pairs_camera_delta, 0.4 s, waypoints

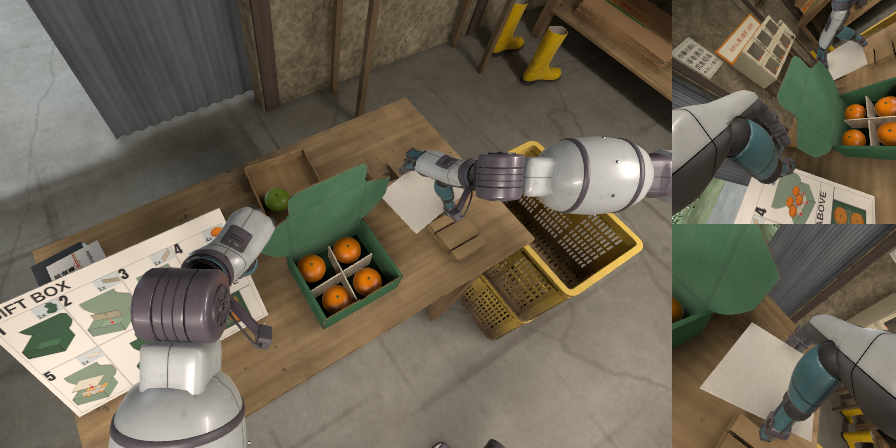R 223 -86 963, 5 32 94, -63 -72 28, 119, tips 21 -18 150, 30 133 152, 6 133 153. L -153 44 681, -22 21 95, -39 87 -28, 22, tips 21 -37 153, 30 -79 154, 6 -79 155. Base. Camera 910, 5 -49 -87

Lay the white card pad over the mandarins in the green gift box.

R: position x=-14 y=+72 z=-68 rotation rx=+5.6 ry=-3.6 rz=+1.5 grip=-3 thumb thumb_x=+0 thumb_y=+4 thumb_z=+1 index index_x=+0 index_y=-6 index_z=+2 middle middle_x=+0 middle_y=-3 middle_z=+1 | L: position x=+5 y=-22 z=+17 rotation rx=+4.5 ry=+3.1 rz=+18.0 thumb thumb_x=+0 thumb_y=+0 thumb_z=+0 index index_x=+0 index_y=+0 index_z=+0 middle middle_x=+0 middle_y=+0 middle_z=+0 | base forward=+0 left=+0 turn_left=+0.0
